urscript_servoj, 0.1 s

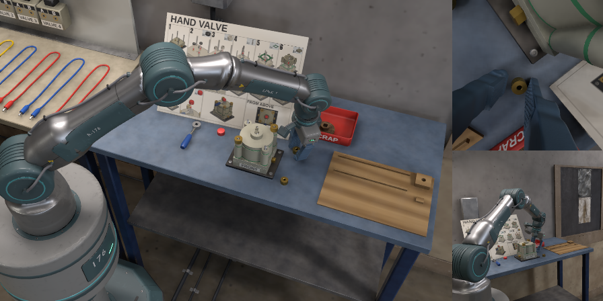R joints -35 54 63 14 65 -8, 575 446 17, -14 16 -98, -59 78 21, 29. Torso joints 110. Base. Camera 730 -508 1055, -24 62 -75, 94 35 -1
servoj([-0.6115, 0.9351, 1.0993, 0.2357, 1.1321, -0.1474])
rq_move(173)
set_torso([0.110])
set_base([0.000, 0.000, 0.0000])

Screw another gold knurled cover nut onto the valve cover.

servoj([-0.6090, 0.9393, 1.1038, 0.2362, 1.1230, -0.1519])
set_base([0.000, 0.000, -0.0003])
